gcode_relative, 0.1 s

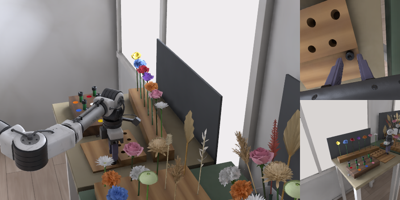R 738 17 51, 0 0 -100, 19 -98 0, 32. Camera 679 -1294 927, 13 88 -45, 99 -14 1

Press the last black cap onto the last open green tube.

G91 G1 X-0.1 Y0.2 Z-6.8
